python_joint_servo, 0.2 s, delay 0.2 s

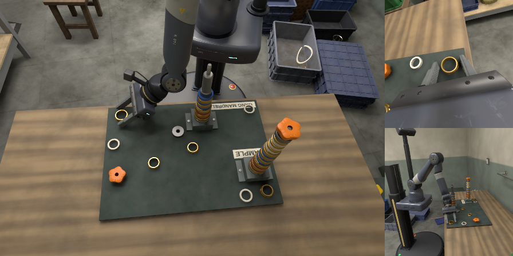R joints 13 55 108 -112 42 -21, 473 -234 28, 32 -71 -63, -91 -41 0, 54. Torso joints 510. Base. Camera 820 31 674, -47 -5 -88, -18 98 4
arm.servo_j([0.221, 0.958, 1.885, -1.963, 0.736, -0.359])
arm.gripper.move(0.054)
torso.move(0.510)
base.move(0.000, 0.000, 0.000)

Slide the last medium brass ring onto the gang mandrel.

arm.servo_j([0.224, 0.957, 1.889, -1.975, 0.732, -0.345])
arm.gripper.move(0.030)
